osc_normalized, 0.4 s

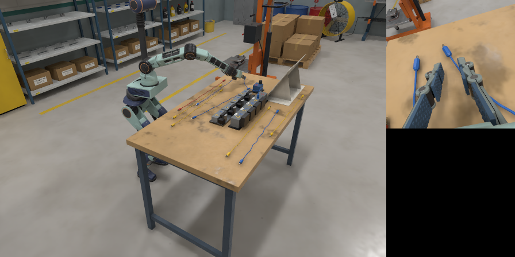R 648 490 45, 16 85 -50, 98 -19 0, 29. Base. Camera 1185 -1739 944, -35 77 -53, 92 40 -2

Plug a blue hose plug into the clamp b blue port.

[0.022, 0.230, -0.018, -0.008, -0.006, -0.029, 0.56, 0.000, 0.000, 0.000]
